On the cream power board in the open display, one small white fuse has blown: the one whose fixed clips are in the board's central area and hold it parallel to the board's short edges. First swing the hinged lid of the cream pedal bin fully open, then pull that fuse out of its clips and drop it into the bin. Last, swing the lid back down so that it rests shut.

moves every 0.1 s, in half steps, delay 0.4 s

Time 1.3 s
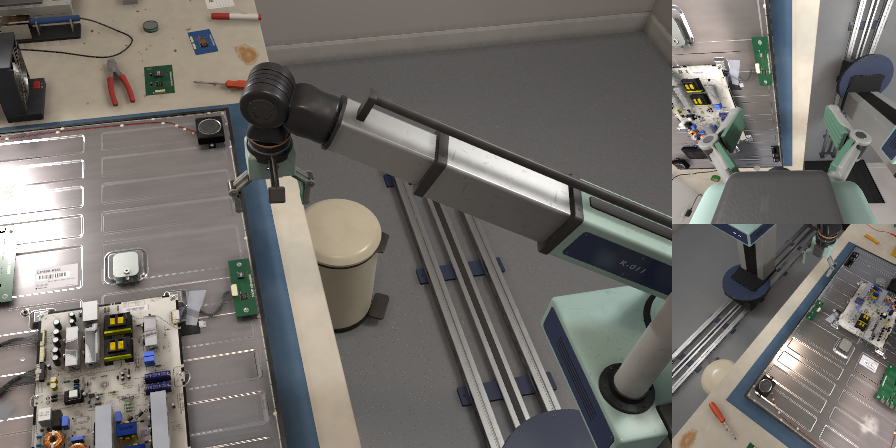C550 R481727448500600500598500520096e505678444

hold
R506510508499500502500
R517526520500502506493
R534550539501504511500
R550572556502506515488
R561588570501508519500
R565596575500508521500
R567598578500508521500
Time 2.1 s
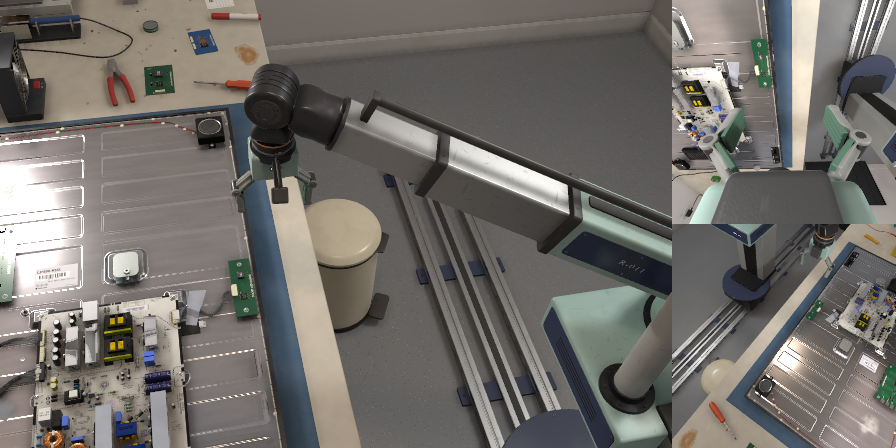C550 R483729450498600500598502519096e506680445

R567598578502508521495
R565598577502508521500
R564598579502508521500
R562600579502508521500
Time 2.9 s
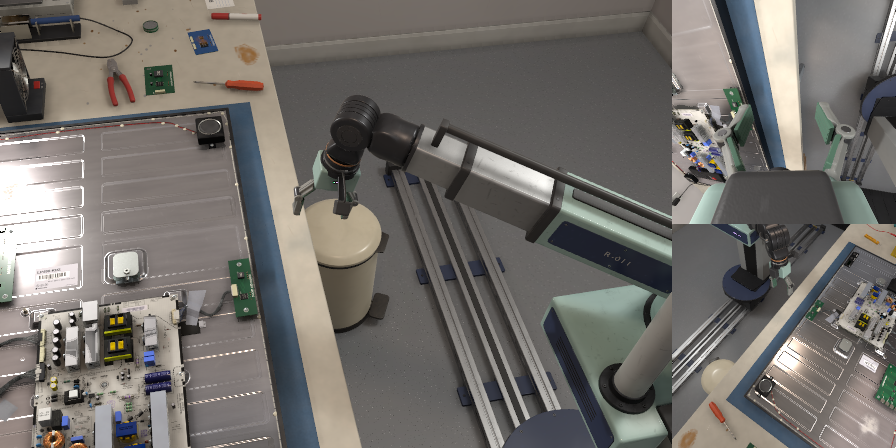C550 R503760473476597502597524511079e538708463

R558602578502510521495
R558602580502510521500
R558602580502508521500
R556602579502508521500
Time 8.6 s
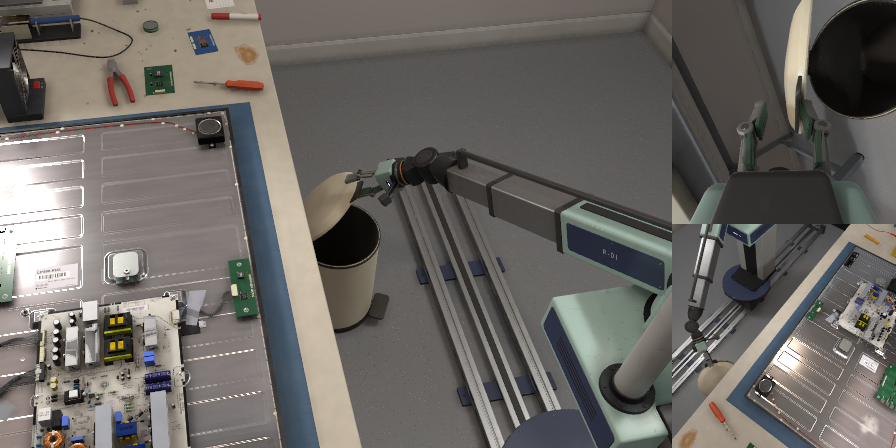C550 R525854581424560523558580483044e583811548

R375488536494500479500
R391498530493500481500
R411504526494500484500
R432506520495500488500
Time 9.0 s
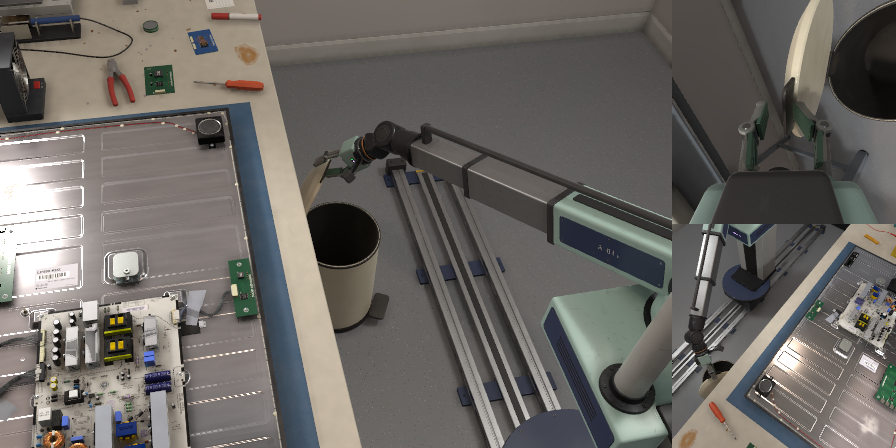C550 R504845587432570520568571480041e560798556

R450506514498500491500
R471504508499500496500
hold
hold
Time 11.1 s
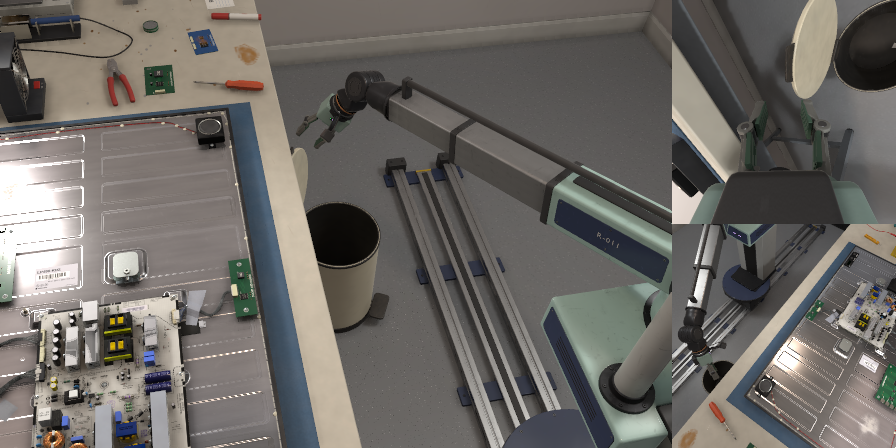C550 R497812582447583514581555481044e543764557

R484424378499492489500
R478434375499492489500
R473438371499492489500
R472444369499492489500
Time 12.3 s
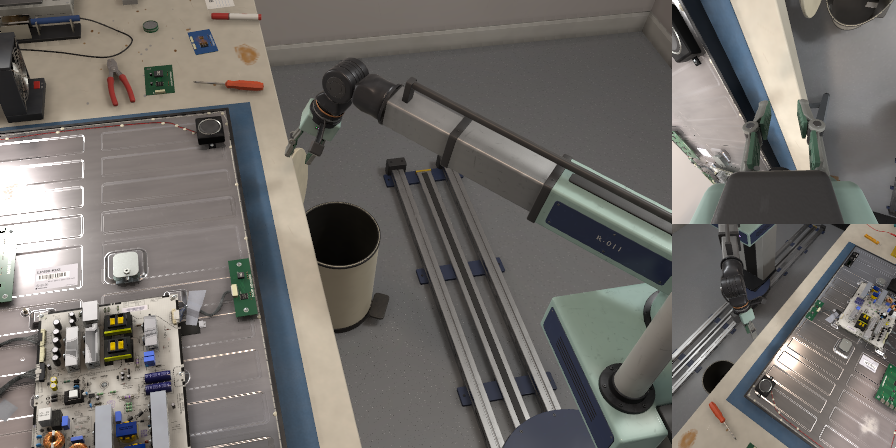C550 R490774525463593507592537493031e533725509

R450470366499492489500
R447474368499492489500
R445476367500492487500
R443478367499490489500
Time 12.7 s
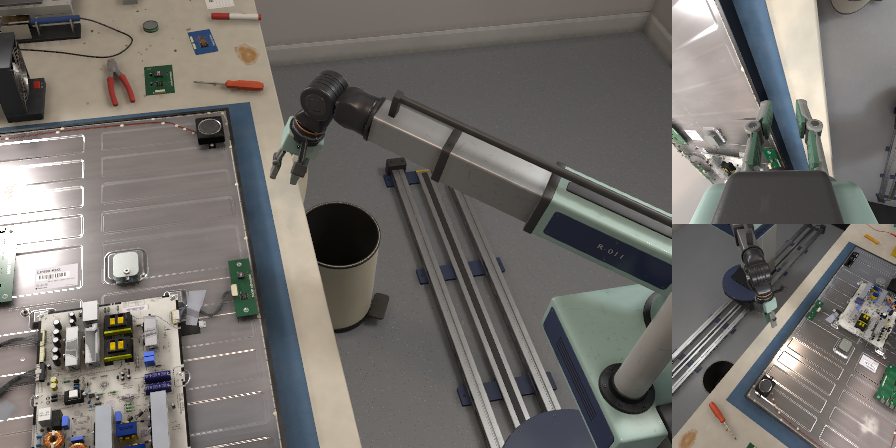C550 R483768503468595506595532497031e525718491

R441482366499490489500
R443484367499492489495
R443482367499492489500
R443482369499492489500
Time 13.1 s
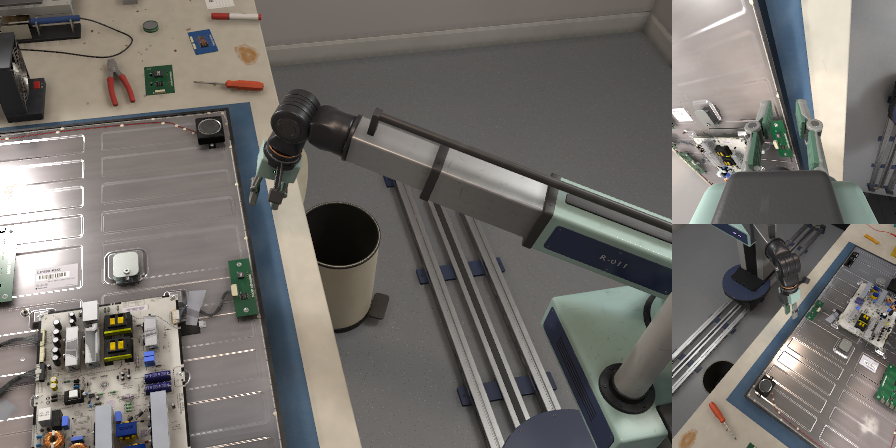C550 R474763481475597504597525501031e514713473

R441482368497492489500
R441482368497492489500
R441482368499492489500
R443480369499492489500
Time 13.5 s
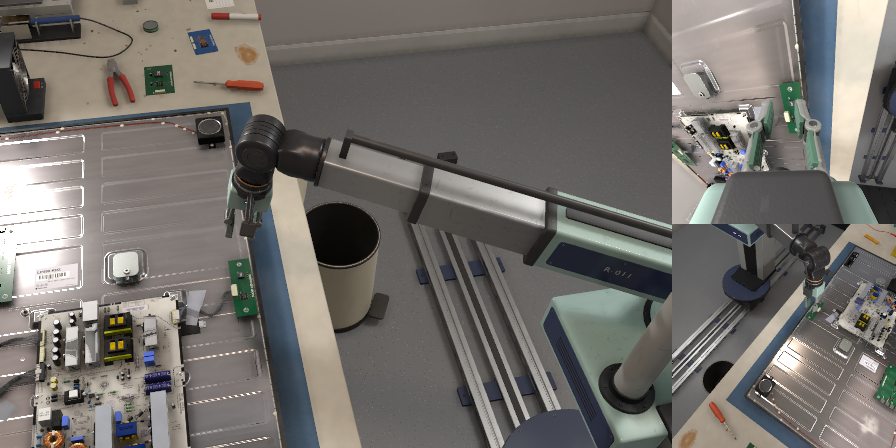C550 R464760459480598503598519506026e501709455

R443480367499492489500
R443482367499492489500
R441482366499492489500
R441482368499492489500
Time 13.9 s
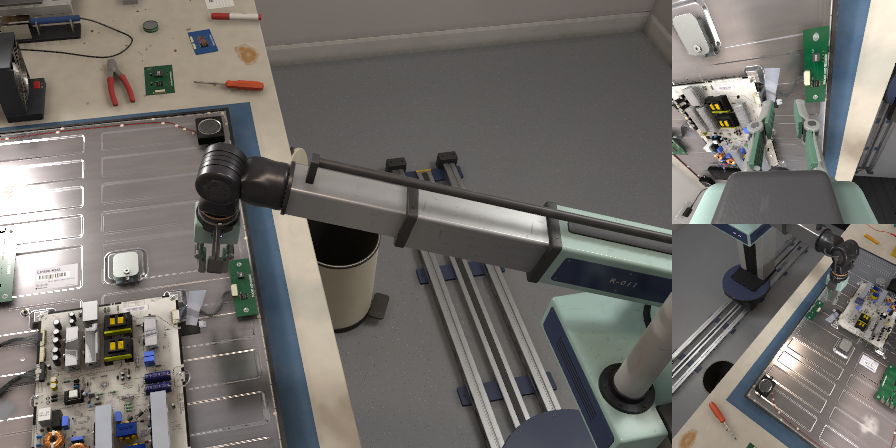C550 R454757437487599501599513510026e488706437

R444482373499492489500
R446484378499492489500
R455486397498494491500
R467490421500496494500
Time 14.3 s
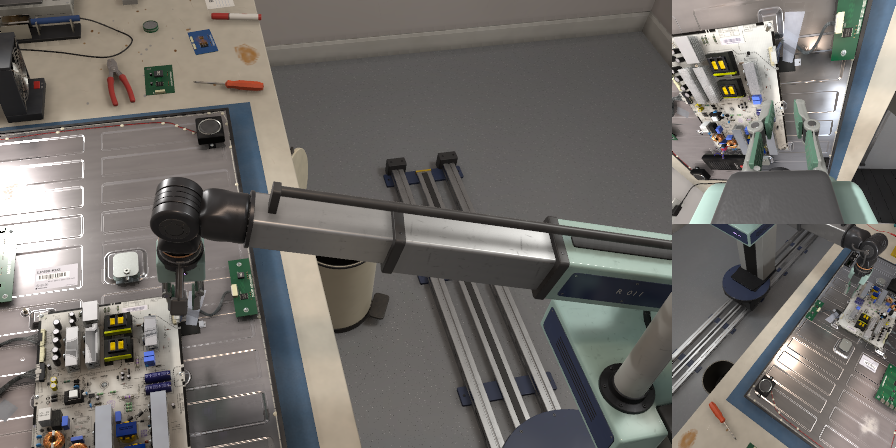C550 R445754416493600501599507515026e475702418

R479492450499496496500
hold
hold
hold
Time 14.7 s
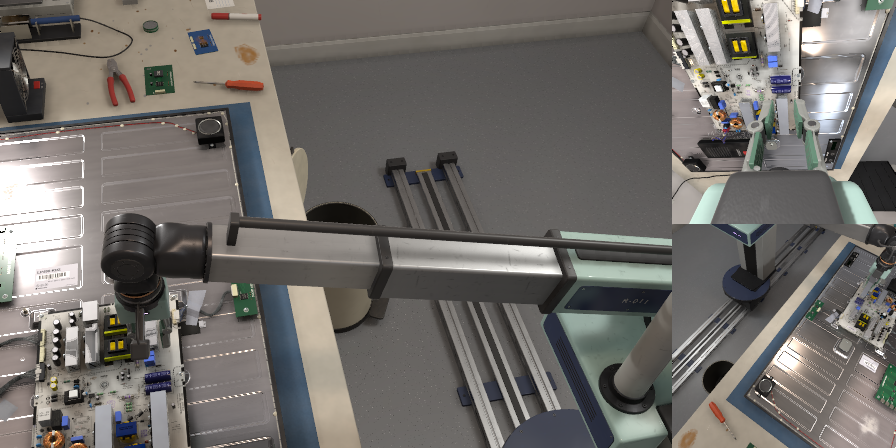C550 R436752396499600500598501519026e462699400

hold
R487518496
R471536492500502500500
R454564486
R444582484
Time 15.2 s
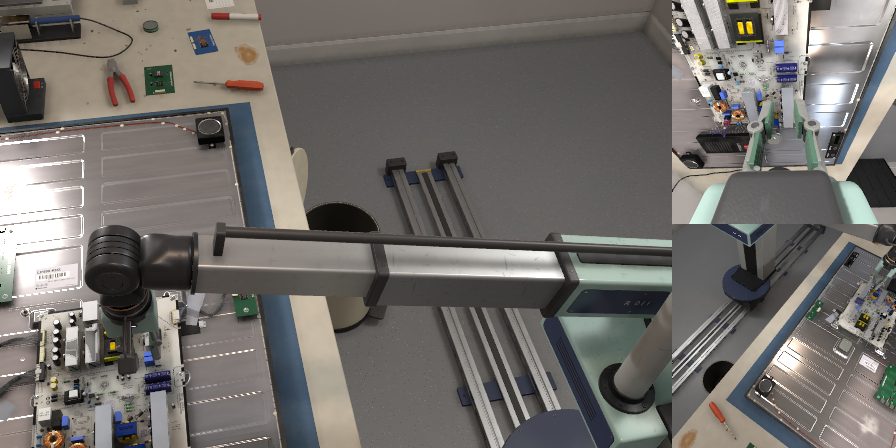C550 R434751392500600500598500520026e459698395

R450590485
R464588489
R481572494
R490554497
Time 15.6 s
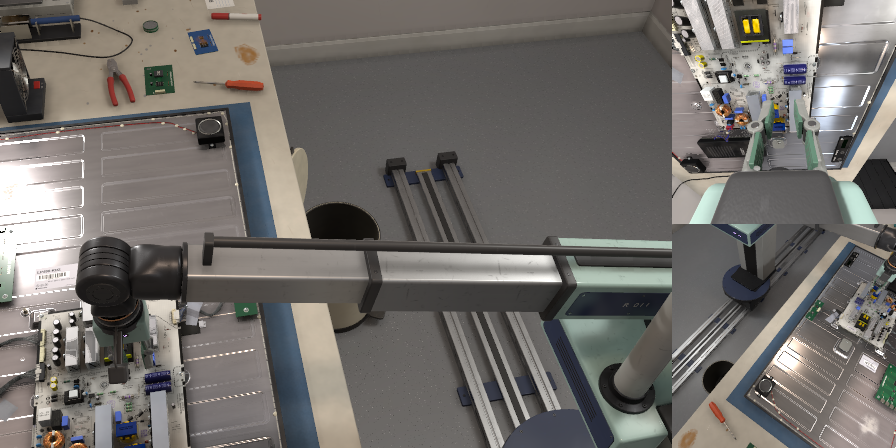C550 R429757390500600500598500519026e455703394

R496532499
hold
hold
hold
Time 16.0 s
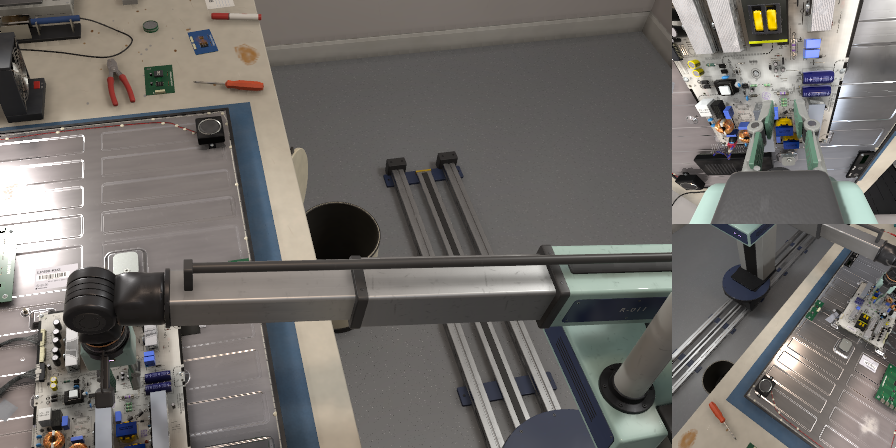C550 R424771389500600500598500519026e448715392

R502512501
R502524499
R502532499500498500500
R501532498
R500528500
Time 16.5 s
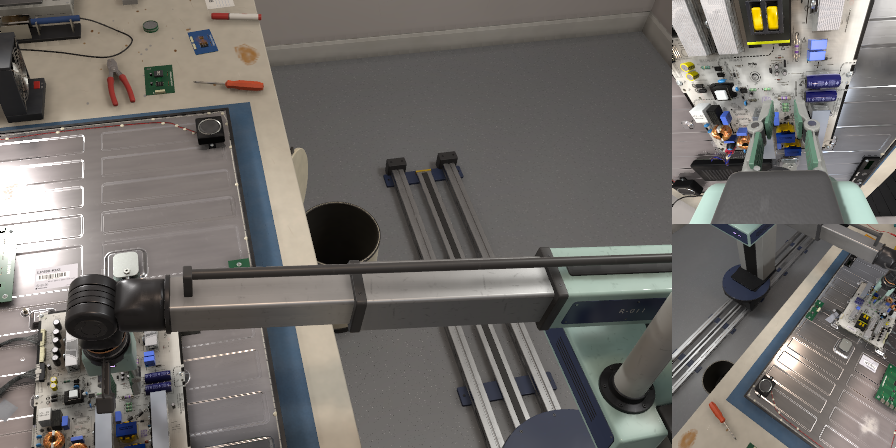C550 R423774389500600500598500519026e448719392

R500524500
R500516500
hold
hold
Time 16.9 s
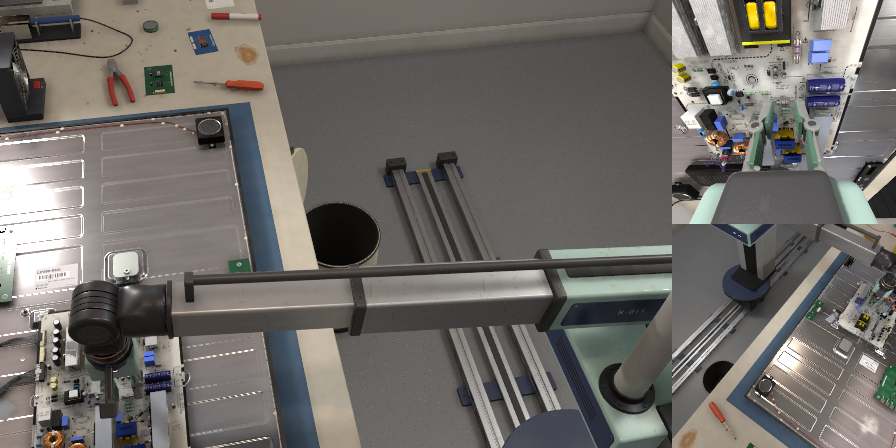C550 R424778389500600500598500520026e448723392

R500500500500500500474
hold
hold
hold
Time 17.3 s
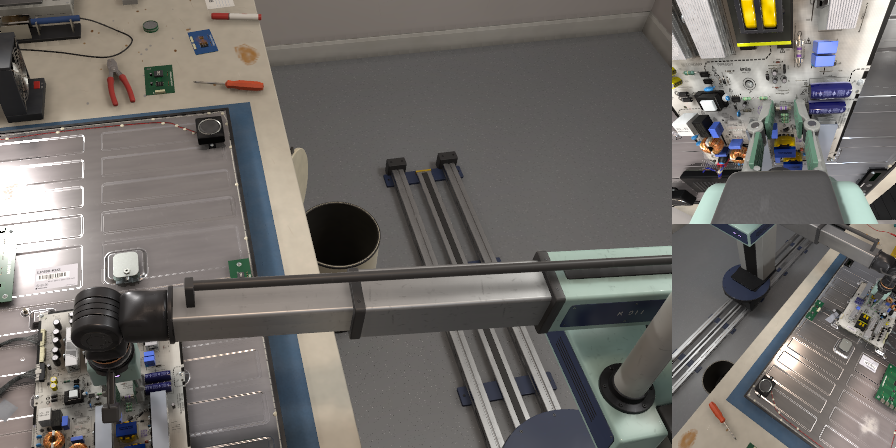C550 R423781389500600500598500520026e448725392

hold
R502494501
R502488501
R502482501
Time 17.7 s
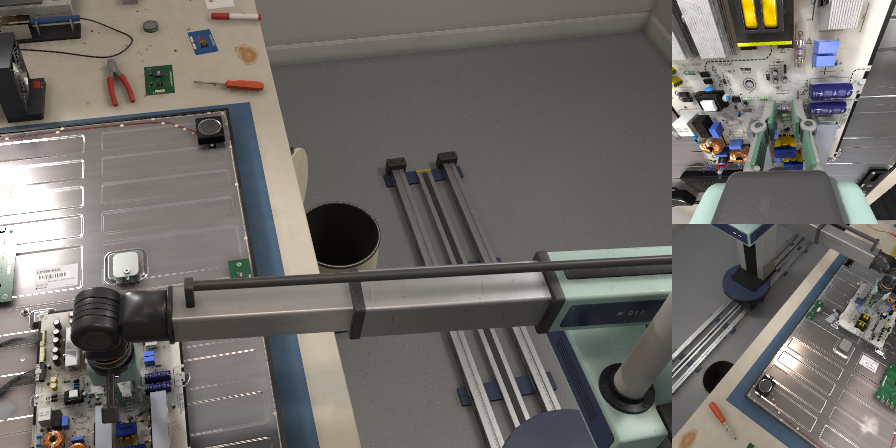C550 R423781389500600500598500520019e448726392

R502476501
R500466500
R499448502
R507426512
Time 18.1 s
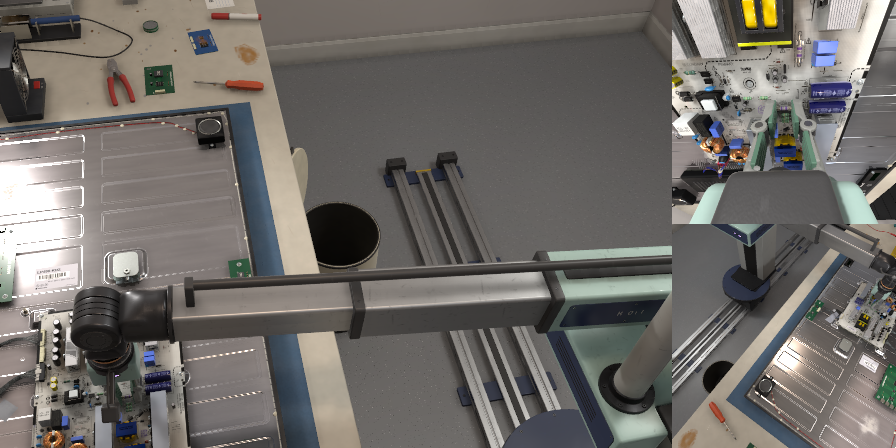C550 R423780389500600500598500520019e448725392

R515414527
R532428555
R544452578
R551476588
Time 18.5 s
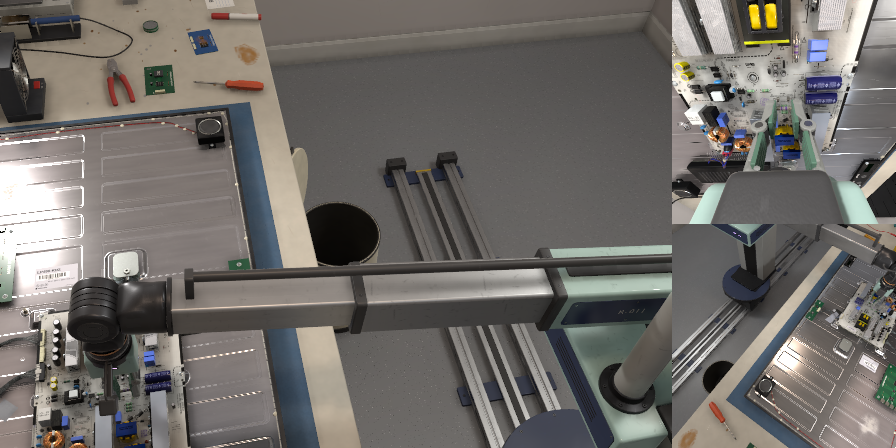C550 R424774389500600500598500520019e448720392

R549488583
R537494565
R526496547
R515498525
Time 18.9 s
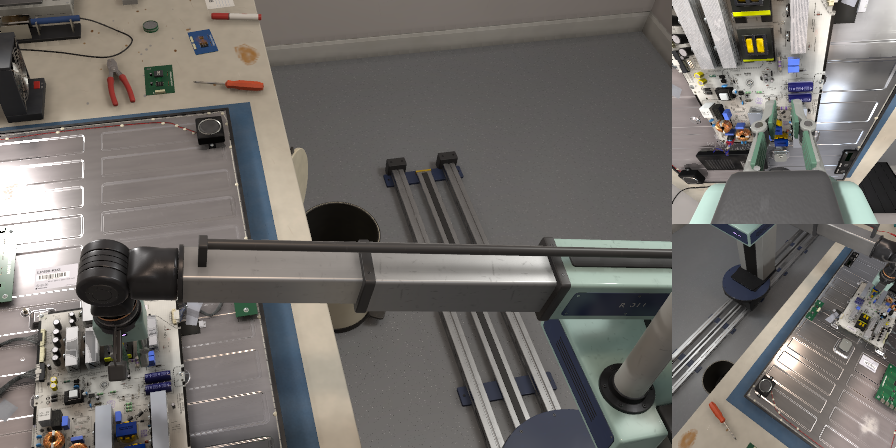C550 R429763398500600500598500520019e452710398

hold
hold
hold
hold
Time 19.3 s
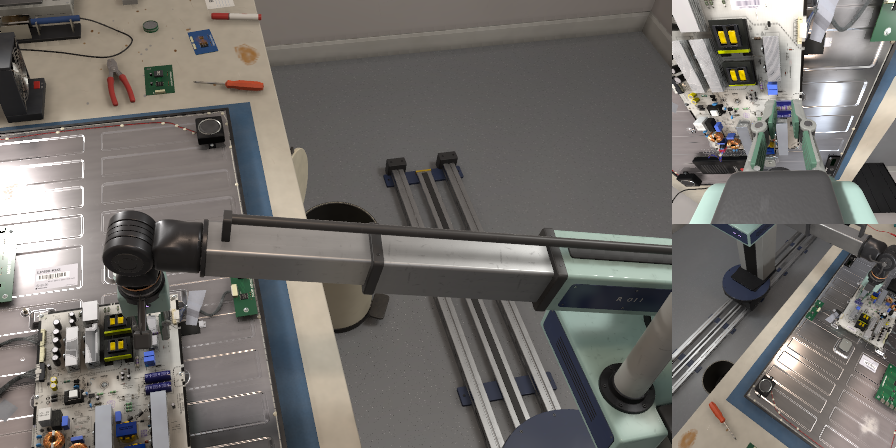C550 R435762408500600500598500520019e459708409

R512502522500502500500
R525504549
R545504588500506500500
R560506614500508500500
R569506633500508500500
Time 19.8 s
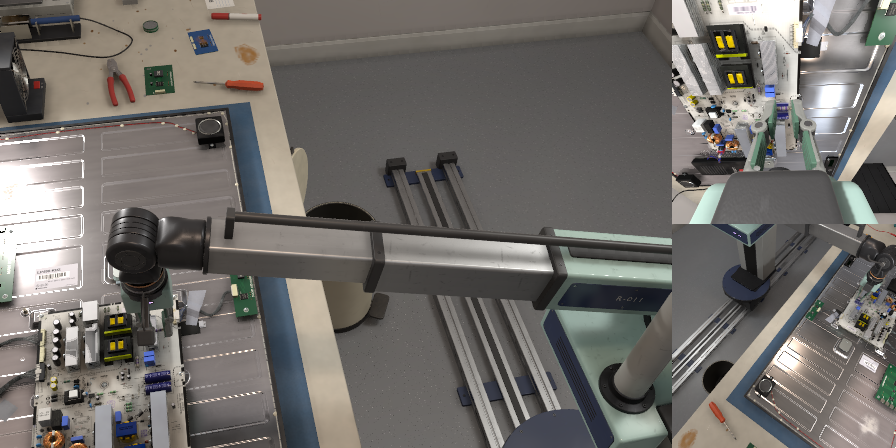C550 R436762409500600500598500520019e460708410

R575508641500508500500
R575508643500508500500
R577508643500510500500
R574508645500510500500
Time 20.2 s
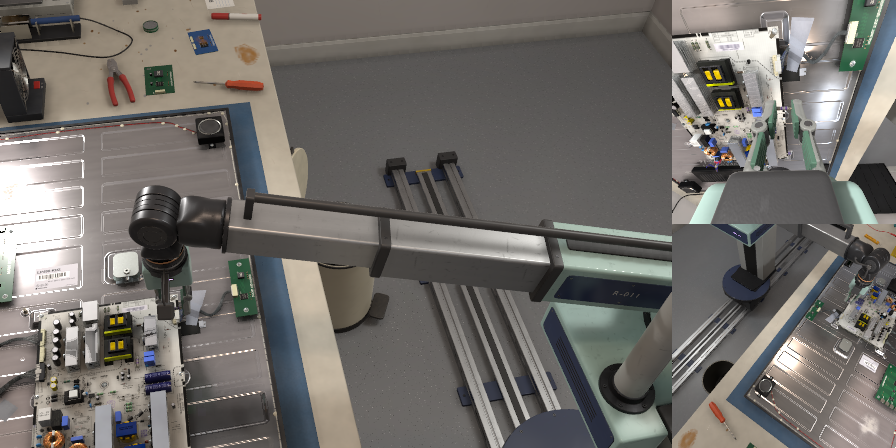C550 R443762423500600500599500517019e466709421

R576508645500510500500
R574508645502508501500
R577508643502508499500
R577510643502508499500
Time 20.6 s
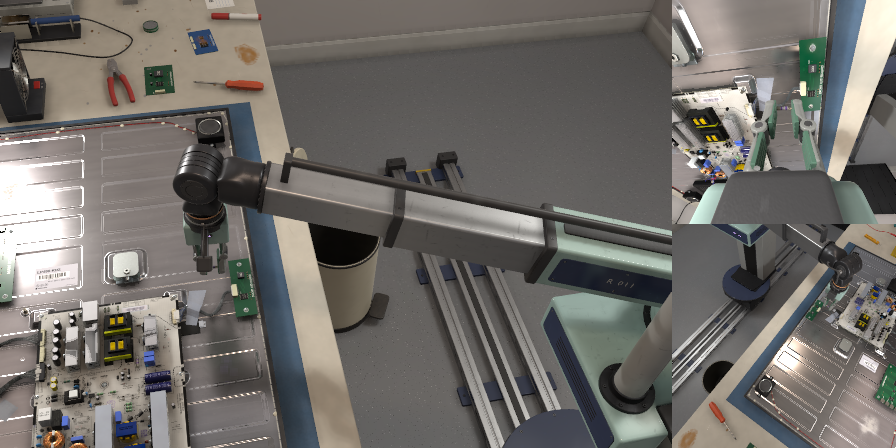C550 R456764447500600499599500512019e479710441

R577510643501508498500
R577514643500510500500
R577518642500510500500
R578524640500510500500
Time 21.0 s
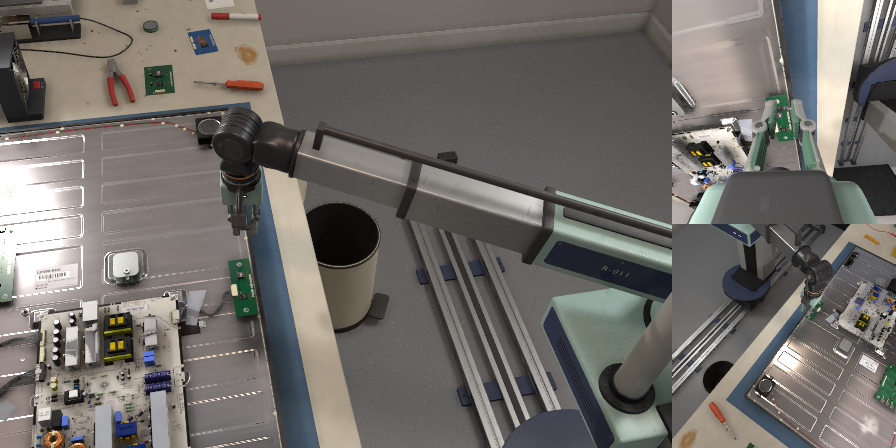C550 R468765470500600500600500507019e491711462

R578528640502508501500
R580534638502508501500
R581538636502508499500
R582544632501510498500
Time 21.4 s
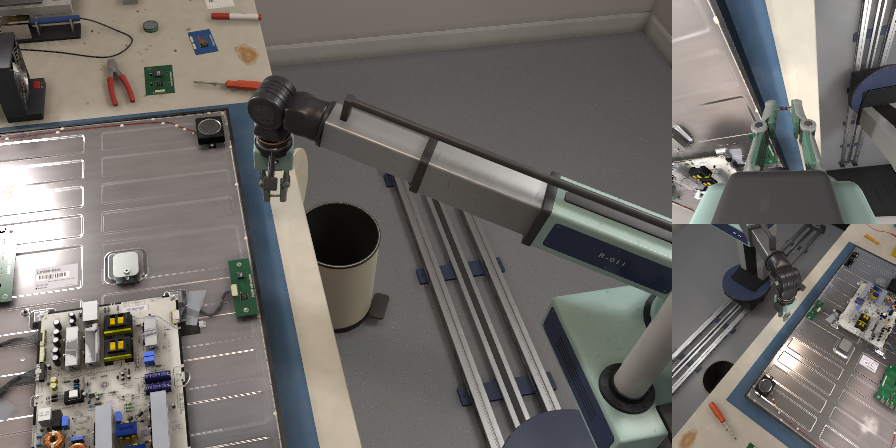C550 R481767494500600499600500502019e503713482

R583548631501510498500
R583556629500510500500
R582562626500508500500
R580568624502508501500
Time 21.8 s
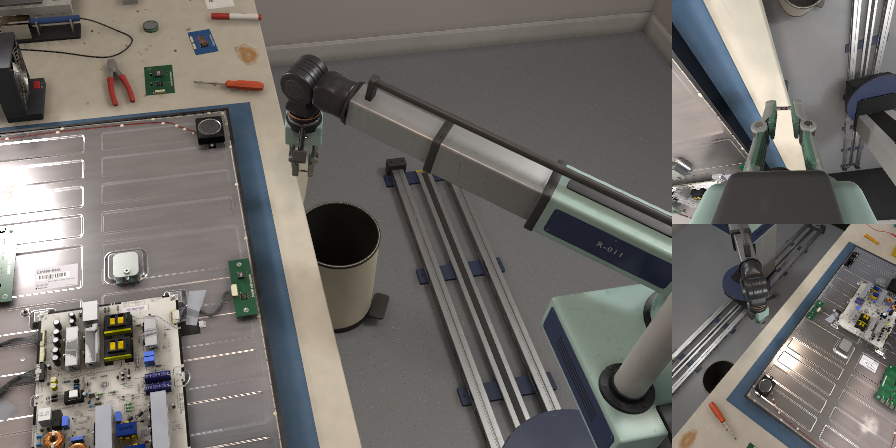C550 R495773517500600500600500497019e515718502

R575576620502510501500
R570588616502510501500
R562600610500510500500
R552614601501510498500
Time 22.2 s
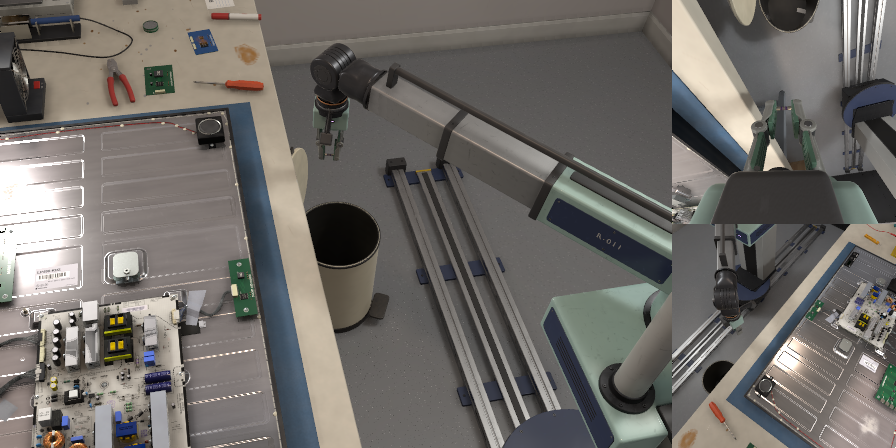C550 R508782538500600499600500492019e527726521

R541626589501510498500
R527636577502510499500
R518644566502510501500
R508650557500510500500
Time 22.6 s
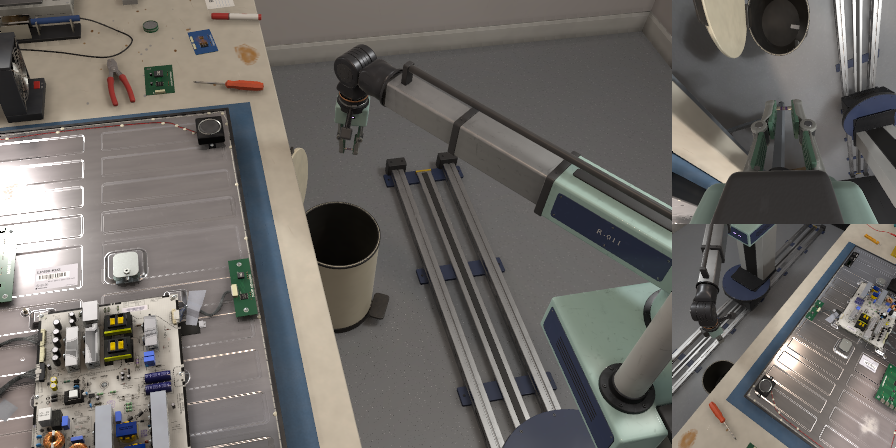C550 R520797557499600499599500486019e537738538

R499654546500508500500
R494656540500508500500
R493658538500508500500
R494658534500510500500
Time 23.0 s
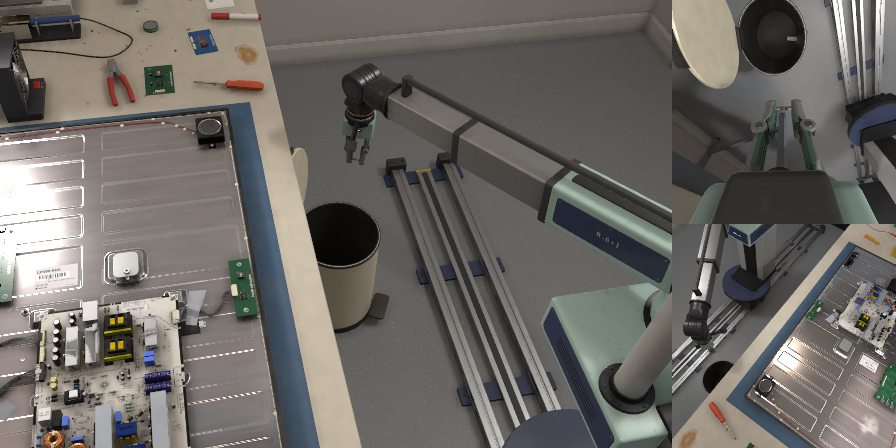C550 R525820569500600500598500480019e541757550

R493660531500510500500
R495660526
R496660522502504501500
R498660514
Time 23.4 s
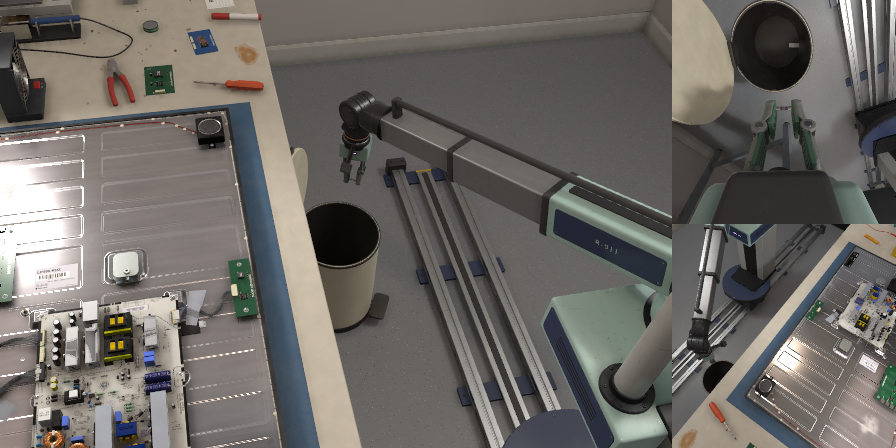C550 R524846576500600500597500476019e540780558

R497660510
R498652506
R499638502
R500608500
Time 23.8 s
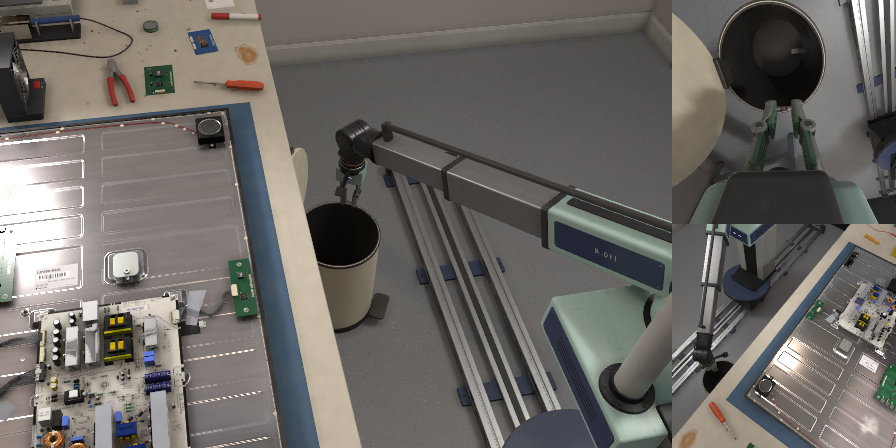C550 R523872581500600500596500472019e539804563

R500576500500500500525
R500542500
hold
hold
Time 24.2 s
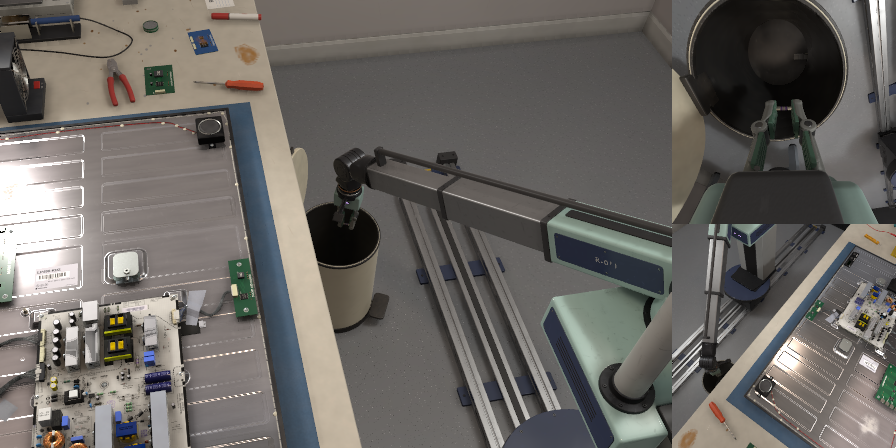C550 R523897582500600500596500472019e538827564

hold
hold
hold
hold
